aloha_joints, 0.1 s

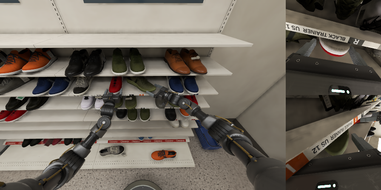R joints 49 23 -54 66 -12 17 48, 748 -76 1046, 62 78 0, -78 62 0, 110. L joints 24 15 -33 92 28 -25 16, 727 228 1046, 100 2 0, -2 100 0, 103. Torso joints 826. Base. Head 0 42. Camera 135 0 1529, 74 0 -67, 0 -100 0
[0.423, 0.269, -0.569, 1.598, 0.481, -0.433, 0.271, 0.94, 0.847, 0.408, -0.939, 1.158, -0.213, 0.290, 0.830, 1.00, 0.826, 0.000, 0.000, 0.000, -0.002, 0.733]

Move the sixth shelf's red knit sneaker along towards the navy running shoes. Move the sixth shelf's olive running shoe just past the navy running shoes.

[0.424, 0.269, -0.568, 1.597, 0.480, -0.434, 0.271, 0.64, 0.845, 0.404, -0.937, 1.160, -0.206, 0.278, 0.828, 0.65, 0.826, 0.000, 0.000, 0.000, 0.000, 0.733]
